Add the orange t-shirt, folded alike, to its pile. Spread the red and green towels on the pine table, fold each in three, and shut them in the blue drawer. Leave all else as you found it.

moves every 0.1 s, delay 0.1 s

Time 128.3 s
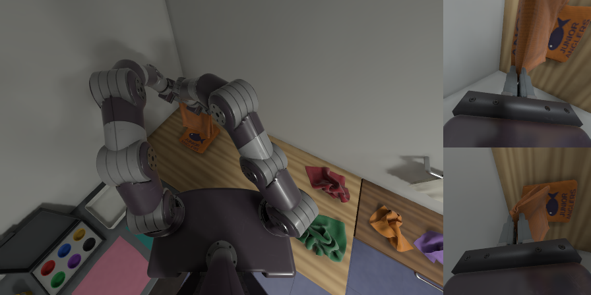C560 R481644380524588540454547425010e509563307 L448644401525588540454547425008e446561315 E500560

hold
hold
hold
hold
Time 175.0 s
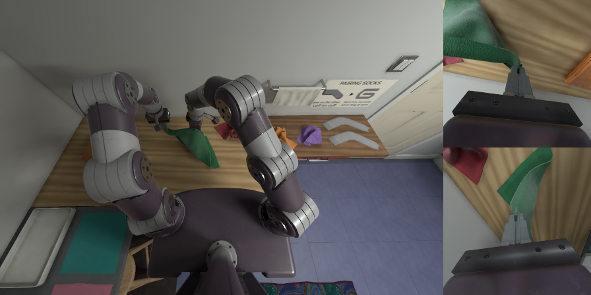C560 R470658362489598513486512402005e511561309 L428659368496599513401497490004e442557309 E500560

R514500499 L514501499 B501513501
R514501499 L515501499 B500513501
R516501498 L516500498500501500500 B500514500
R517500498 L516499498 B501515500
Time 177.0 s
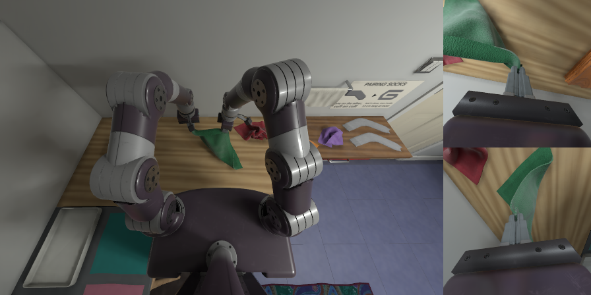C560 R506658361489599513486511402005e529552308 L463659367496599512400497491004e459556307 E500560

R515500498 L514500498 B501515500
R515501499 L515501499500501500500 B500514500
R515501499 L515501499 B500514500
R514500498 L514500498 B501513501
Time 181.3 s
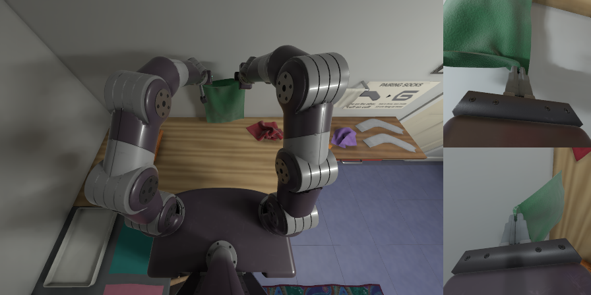C560 R525617407499567574500574433005e538546303 L480617407502567574400501501004e463553301 E500560

R500496504 L499497503
L500500498501500500500
hold
hold
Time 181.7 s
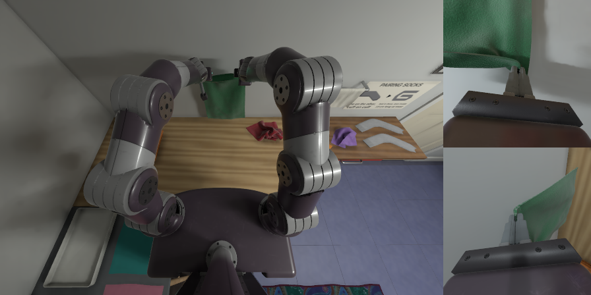C560 R525614411500562579500579438005e538548304 L479615411501562579400500501004e463555302 E500560

hold
hold
R499501498 L499501499
hold
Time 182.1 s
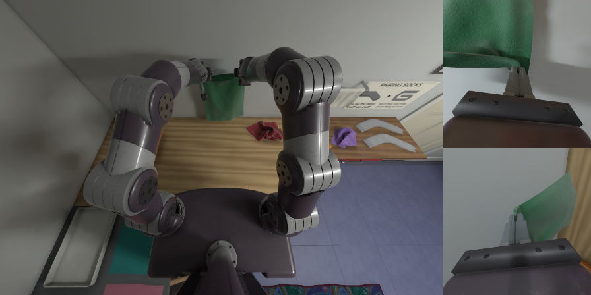C560 R525615411500562579500579438005e538548304 L479615411501562579400500501004e463555302 E500560

hold
hold
hold
hold
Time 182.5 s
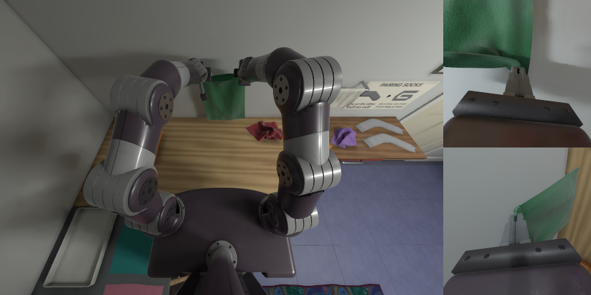C560 R525615411501562579500579438005e538548304 L479615411501562579400500501004e463555302 E500560

hold
hold
hold
hold
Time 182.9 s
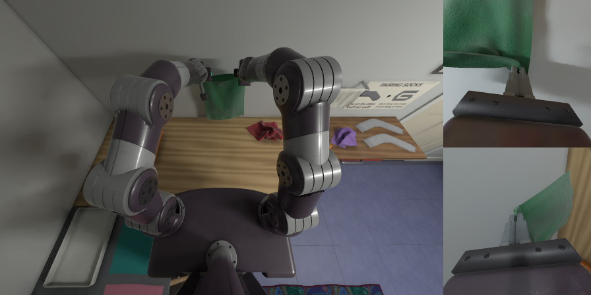C560 R525615411501562579500579438005e538548304 L479615411501562579400500501004e463555302 E500560

hold
hold
hold
hold
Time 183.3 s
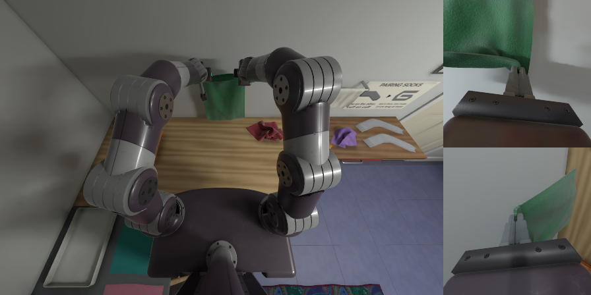C560 R525615411501562579500579438005e538548304 L479615411501562579400500501004e463555302 E500560

hold
hold
hold
hold
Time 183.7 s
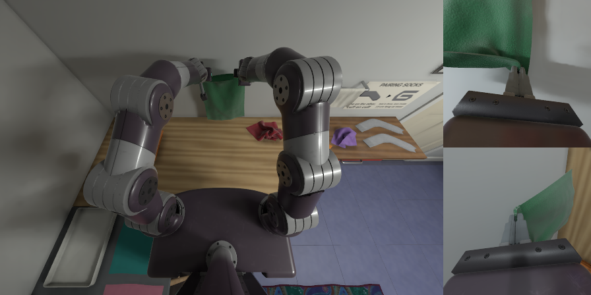C560 R525615411501562579500579438005e538548304 L479615411501562579400500501004e463555302 E500560

hold
hold
hold
hold
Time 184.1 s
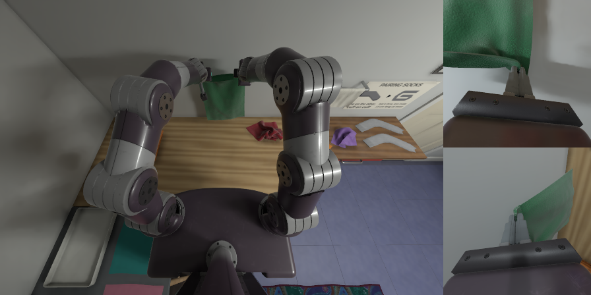C560 R525615411501562579500579438005e538548304 L479615411501562579400500501004e463555302 E500560

hold
hold
hold
hold
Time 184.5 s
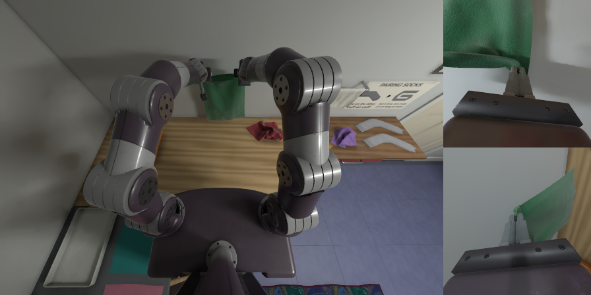C560 R525615411501562579500579438005e538548304 L479615411501562579400500501004e463555302 E500560

hold
hold
hold
hold
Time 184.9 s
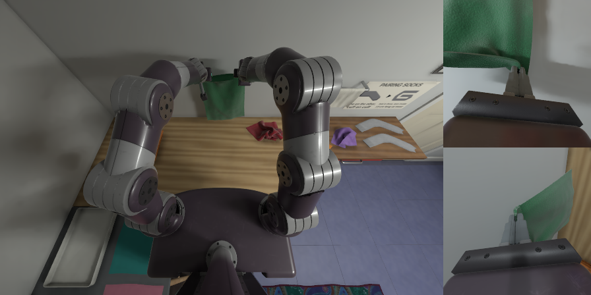C560 R525615411501562579500579438005e538548304 L479615411501562579400500501004e463555302 E500560

hold
hold
hold
hold
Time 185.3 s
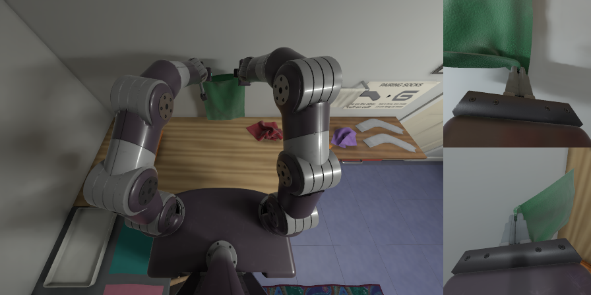C560 R525615411501562579500579438005e538548304 L479615411501562579400500501004e463555302 E500560

hold
hold
hold
hold
